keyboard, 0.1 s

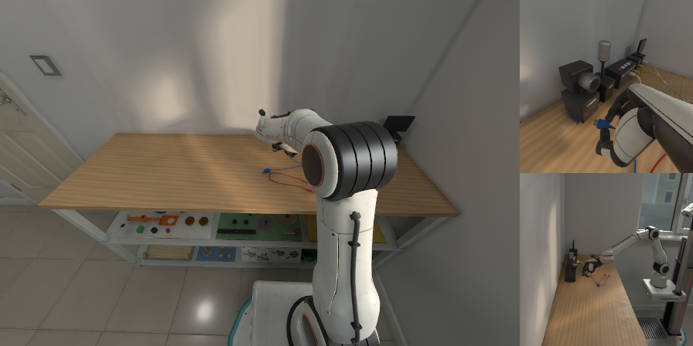R 118 559 727, -14 89 44, 96 1 29, 4, tips 25 48 154, 25 84 156, 9 64 89, -15 61 79, -31 59 72. Base. Camera 614, 0 71 71, 100 0 0

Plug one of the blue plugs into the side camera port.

> d9 f5 w2 e6 x4
